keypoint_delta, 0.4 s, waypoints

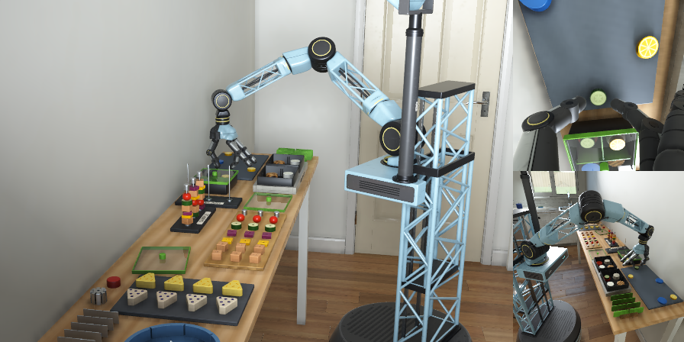R -133 750 2773, 4 100 -1, 94 -4 -34, 42, tips 0 -34 176, 30 125 157, 0 32 178, -30 125 157. Base. Camera 1688, 0 27 96, 100 0 0

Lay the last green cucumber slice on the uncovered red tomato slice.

R502526497493499502502500499t500500500i500500500m500500500r500499500 B500500500
